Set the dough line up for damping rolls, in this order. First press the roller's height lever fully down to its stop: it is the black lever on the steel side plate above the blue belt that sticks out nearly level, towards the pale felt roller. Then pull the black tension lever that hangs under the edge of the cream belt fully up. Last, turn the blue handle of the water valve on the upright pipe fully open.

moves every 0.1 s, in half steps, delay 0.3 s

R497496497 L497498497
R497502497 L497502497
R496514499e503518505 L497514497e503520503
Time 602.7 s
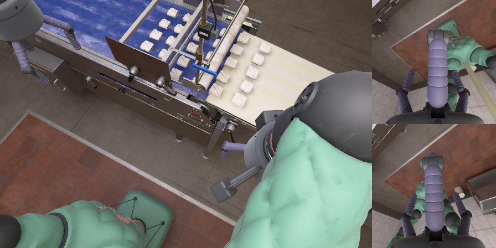C568 R533597265500600500589500455102e489570196 L429586320500600500589500455102e377569264

R496532499e503536505 L497532497e503536503
R496550499e501550504 L496550499e502550502
R498558498e502552500 L498560500e498552502
R498556498e502552500 L498556500e500552502
R498550498e502552502 L497552497e500552502
R497546497e501552504 L497546497e503552503
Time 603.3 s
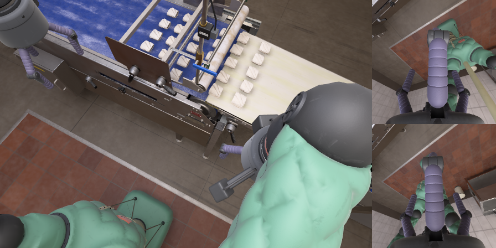C568 R533604265500600500589500455102e489576196 L429593320500600500589500455102e376576264

R497546497e501552504 L497546497e503552503
R497546497e503552507 L497546497e505552503
R498538500e502554511 L497538497e511554507
R496522499e503542513 L497522497e513544507
hold
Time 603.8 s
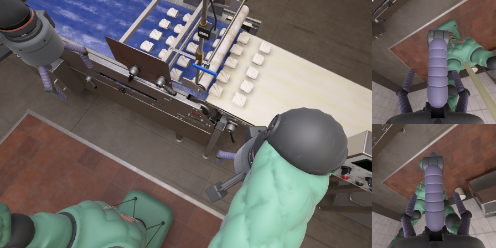C568 R533616265500600500589500455102e489587195 L429604320500600500589500455102e376586264

R497498497
hold
hold
hold
R501514506504500499494 L505514507503500497492
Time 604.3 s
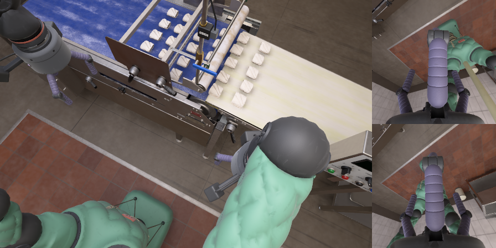C568 R533620265500600500589500455102e489592196 L429608320500600500589500455102e377592264

R505534515511500498482 L514530518504500491474
R510562527519502498500 L528552531508500481500
R513582534525502498467 L538568542510502474460
R515600542531502497500 L546582550512504466460
R516610545536502496471 L551588555511504460460
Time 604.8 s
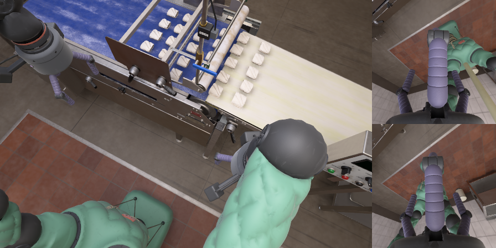C568 R534624266500600503589501455101e489592194 L430612322503600501589498455102e375591264

R518616547538502494500 L553590555512506458464
R518618545540500495478 L551586555512506456466
R517620543539500492500 L551584555516508457500
R517620541537500490478 L551584557520508459472
R515620540536502488500 L552586559525506465500
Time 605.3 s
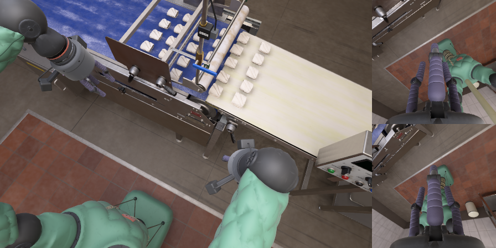C568 R538647276503596526589510455053e489591186 L441630333528596508585479451034e366591264

R517620541534502485478 L553588564532504468500
R518620539531502482500 L553592565536502476500
R516622537527504482482 L555592566540498478500
R517622535523508479500 L553592565539496482500
R517622535521510478500 L555592564539494484500
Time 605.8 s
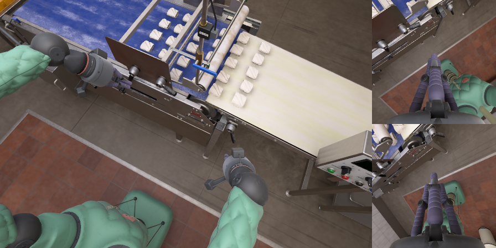C568 R541671285508587548589515458018e490592185 L452647344551584519575466443002e364593266

R517622535520510476500 L555592566539494484500
R515622534518512477500 L555592566540494487500
R515624532518512477500 L553594565540492487500
R515622532518512477500 L553594564540492489500
R515624534518512477500 L554594562538490488500
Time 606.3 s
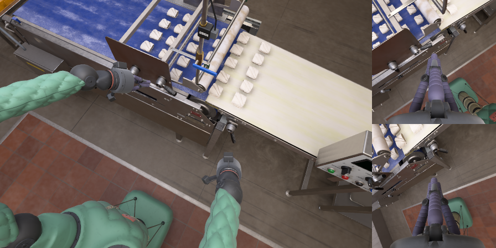C568 R546700294525574563589509455002e500601197 L465670361561566543573474436002e372600276

R515622534518514477500 L552594561536490488500
R514622536517514479500 L548594560535484492500
R516622537519514480500 L545592555534480495500
R516620539519514480500 L540590548531472501500
R516622539521512480500 L534592541526466504500
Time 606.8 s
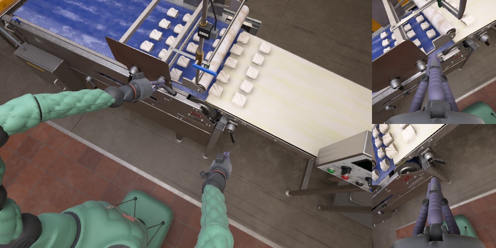C568 R549727301541561568585501447002e511620214 L477690375563547563575486435002e386614289

R517618541522510483500 L526594531517468506500
R516618545522508483500 L518592521509474506500
R517616549522506485500 L512580509503484505500
R519616552520504486500 L506570499
R522612556 L501562496
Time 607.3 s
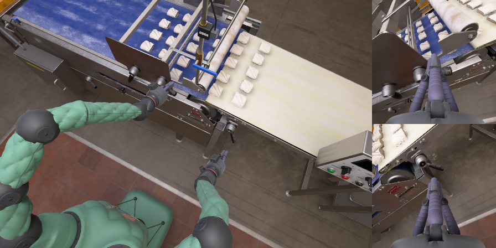C568 R554754310555544571580498440002e519650231 L485711385547534581587498450002e403634297

R524608563507498495500 L497566495
R530602575 L490582498
R534594584502496500500 L484588500
R539574587502496500500 L474584504
R540550585 L466578506
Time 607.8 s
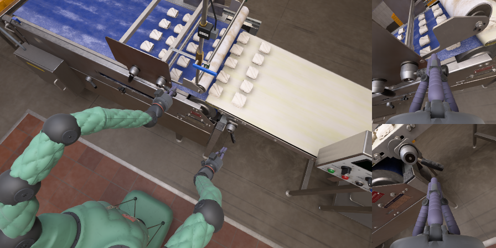C568 R559778322559532574578499438002e518682241 L487723386543532584589499455002e408643300

R537524570 L463564508
R529506552 L463552508
R518496529 L468538505
hold
R497494505 L475522502
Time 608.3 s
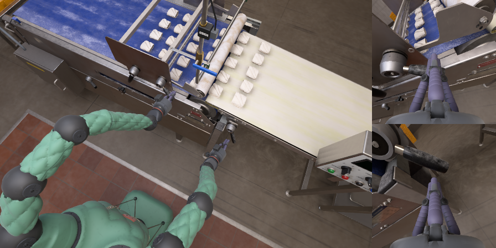C568 R568792339558531576580500439002e513702246 L484736387543532584589500454002e408652303

hold
hold
hold
R498496500 L477522503
R503492497 L481516496
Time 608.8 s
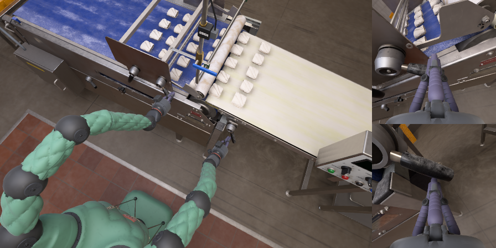C568 R569792342557531576580500440002e512703247 L484737387544532584589500453002e407652303

R512484494 L489502485
R518476492 L501480469496498501500
R524470487500498500500 L520452447500498500500
R526468483 L540422431505500497500
R534466479 L564400428512502494500
R544458477 L571396432512502492500
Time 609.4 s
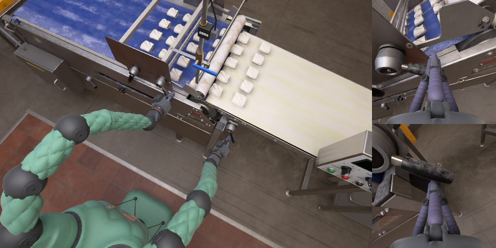C568 R571791342557531576580500440002e513702247 L483737387543533584589500454002e407651302

R549450476 L571392432514502493500
R546448480 L570388436514502493500
R548442480 L567388440514504491500
R550434481 L567386448516504491500
R551428483 L565386451516504491500
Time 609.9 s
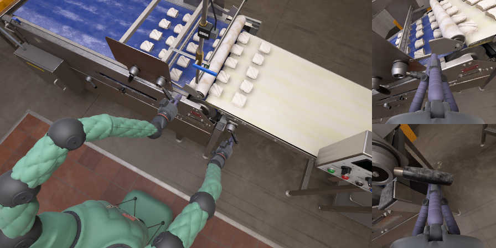C568 R575787339555533577581500442002e517696244 L497716371545526586589500454002e414636291

R553420485 L566382456514502491500
R553412485 L565380459514502491500
R550404487 L562374469514502491500
R545398490 L558374479516502493500
R541394493 L553374492514502493500
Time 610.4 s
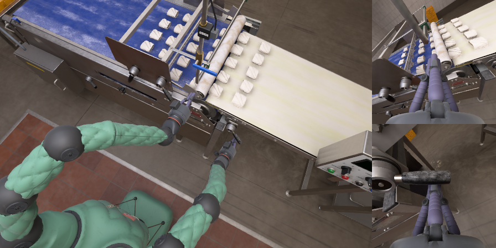C568 R578783337553536576582501443002e520690242 L512693361548514587588500452002e419627281

R531390497 L545378500514502493500
R525392500 L531394507510502494500
R521398505 L517418508
R517414508 L505446507
R512440511 L497472505
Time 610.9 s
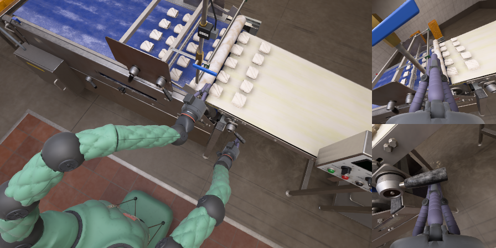C568 R580775335554537576581501441002e522681240 L526667359549502587587500451002e422623276

hold
hold
hold
hold
hold
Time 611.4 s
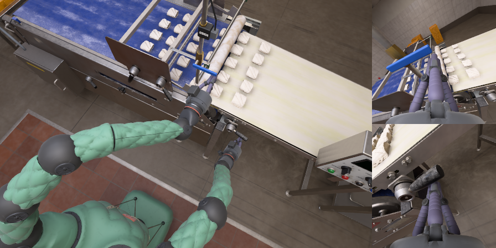C568 R581768334556534576580501440002e522677240 L528658360550500587587500450002e422622276

R512462511 L495496497
L493494496
hold
R509462512 L493492496
hold
hold
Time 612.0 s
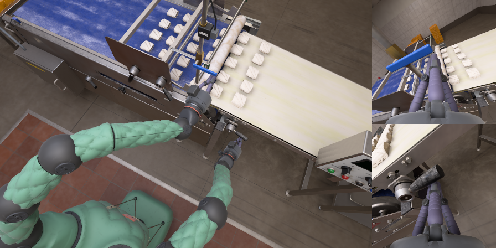C568 R581768334556534576580501440002e522677240 L527658360550500587587500450002e422622276

hold
R510470509 L493480496
R508476502 L493464496
R502484490 L490444498
R496492474503500495528 L490438498
R484496453 L485424503
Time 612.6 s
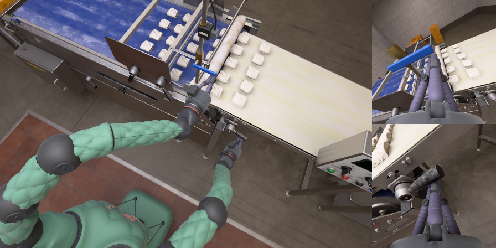C568 R581768334556534576580501440002e522678240 L527657360550500587587500450002e421620275

R470500436502500498540 L478404507505500495500
R457502429500500500540 L468398513
R455498430500500500540 L459406519
R456492432500500498540 L447412525
R458490435500500498540 L439420531
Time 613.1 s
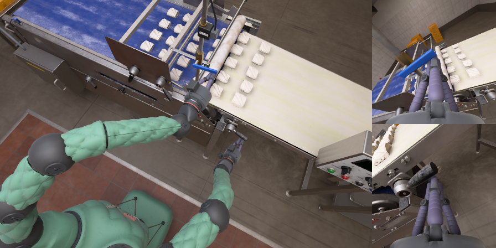C568 R579768326557531576580500440026e524674235 L526649360551503586586502449002e418616274

R460486444500500498532 L427424539
R463486457 L418436545
R470490469 L420452545
R478492481 L429468543
R484494488 L445478535501494496500
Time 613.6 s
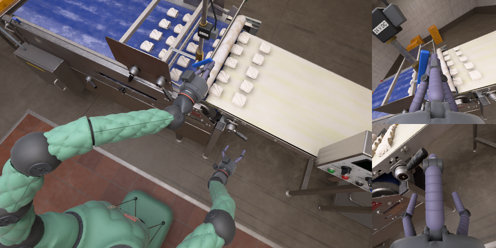C568 R571768312557531576580500440102e525668229 L521639362552502585585501448002e411611274

hold
hold
hold
R498494500
hold
